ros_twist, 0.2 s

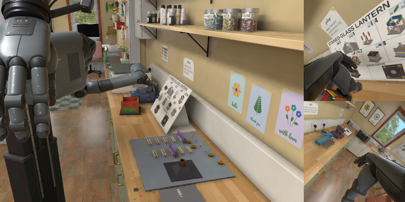R 479 -500 530, -1 0 -100, 50 -87 0, 96, tips 17 -13 122, 29 106 123, 6 107 125, -18 107 121. L 253 656 172, 1 6 -100, -44 -90 -6, 44, tips 17 -16 124, 26 -77 125, 6 -77 125, -13 -40 66. Base. Camera 740 -762 660, -31 89 -32, 94 33 0

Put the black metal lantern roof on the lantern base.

right_twist: {linear: {x: 0.000, y: 0.000, z: 0.000}, angular: {x: 0.00, y: 0.00, z: 0.00}}
right_gripper: {position: 0.096}
right_thumb: {thumb_x: 0.000, thumb_y: 0.000, thumb_z: 0.000}
right_index: {index_x: 0.000, index_y: 0.000, index_z: 0.000}
right_middle: {middle_x: 0.000, middle_y: 0.000, middle_z: 0.000}
right_ring: {ring_x: 0.000, ring_y: 0.000, ring_z: 0.000}
left_twist: {linear: {x: 0.190, y: -0.207, z: 0.001}, angular: {x: -0.02, y: 0.04, z: -0.74}}
left_gripper: {position: 0.044}
left_thumb: {thumb_x: 0.000, thumb_y: 0.000, thumb_z: 0.000}
left_index: {index_x: 0.000, index_y: 0.000, index_z: 0.000}
left_middle: {middle_x: 0.000, middle_y: 0.000, middle_z: 0.000}
left_ring: {ring_x: 0.000, ring_y: 0.000, ring_z: 0.000}
cmd_vel: {linear: {x: 0.000, y: 0.000}, angular: {z: 0.00}}
